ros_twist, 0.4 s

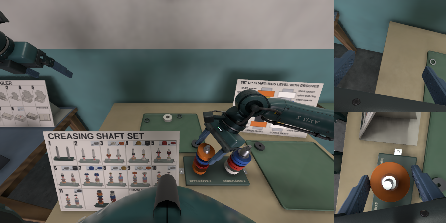R 320 -133 994, -14 40 -91, 94 33 0, 67. L 502 409 1197, 61 0 -79, 0 -100 0, 110. Base. Head 0 41. Camera 113 0 1361, 75 0 -66, 0 -100 0

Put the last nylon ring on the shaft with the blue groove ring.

right_twist: {linear: {x: -0.001, y: -0.001, z: 0.040}, angular: {x: 0.00, y: 0.00, z: 0.00}}
right_gripper: {position: 0.070}
left_twist: {linear: {x: 0.000, y: 0.000, z: 0.000}, angular: {x: 0.00, y: 0.00, z: 0.00}}
left_gripper: {position: 0.110}
cmd_vel: {linear: {x: 0.000, y: 0.000}, angular: {z: 0.000}}
head: {pan: 0.00, tilt: 0.00}
